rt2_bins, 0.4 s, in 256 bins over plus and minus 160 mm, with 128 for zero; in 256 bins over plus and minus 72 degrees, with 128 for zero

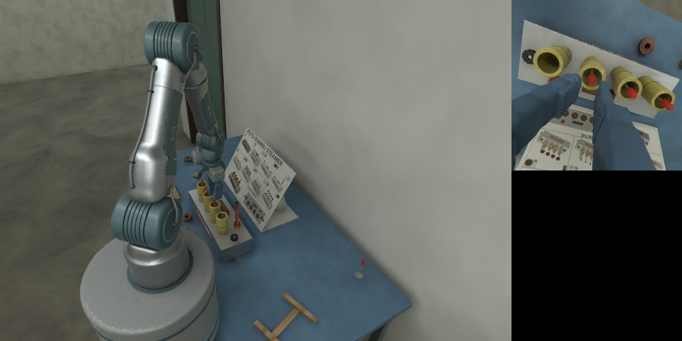R 304 301 213, -1 5 -100, -5 100 5, 21. Base. Camera -7 -583 1009, 39 70 -60, 88 -48 1

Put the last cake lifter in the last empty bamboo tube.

0 160 90 150 128 128 128 181 128 128 128
